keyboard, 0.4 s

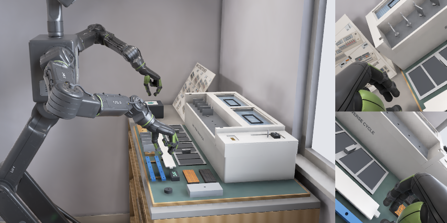R -4 551 1469, 11 99 -1, 95 -10 31, 20, tips 15 30 124, 24 65 125, 6 64 125, -10 40 66, -21 39 60. L -71 457 2034, 0 100 0, -99 0 -15, 11, tips 15 -34 124, 23 -60 125, 6 -60 125, -10 -40 66, -21 -40 59. Base. Camera 639, 0 26 97, 100 -1 0

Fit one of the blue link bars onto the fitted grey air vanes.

R> a18 f28 s33 i2 e8 j1 x1
